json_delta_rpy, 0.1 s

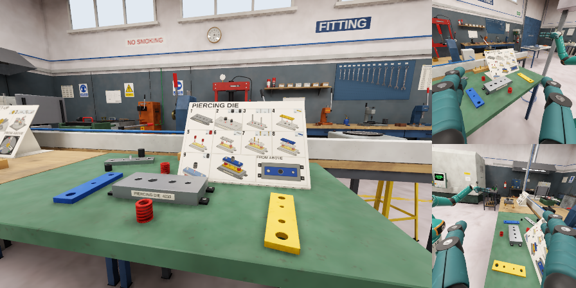R 403 -343 1274, 39 92 -7, 92 -37 14, 126, tips 0 -75 146, 12 74 147, -12 74 147. L 474 401 1200, 45 -89 -7, -89 -45 -1, 126, tips 0 75 145, 12 -74 147, -12 -74 147. Base. Head -12 10. Camera 199 -20 1077, 96 -20 -17, -21 -98 0

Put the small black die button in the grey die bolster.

{"base": {"forward": 0.6, "left": -11.3, "turn_left": 0.7}}
